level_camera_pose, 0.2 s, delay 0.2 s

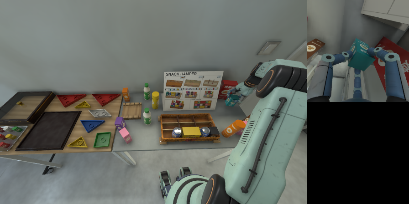R 597 571 490, 6 100 8, 18 -9 98, 45, tips 0 -22 145, 31 17 146, -30 16 146. Base. Camera 1490, 0 78 63, 100 0 0
R649643372506600508518491598045t500500500i500500500m500500500 B500500500

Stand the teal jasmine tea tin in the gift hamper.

R629635363507600505539492592030t500510495i483491494m516492494
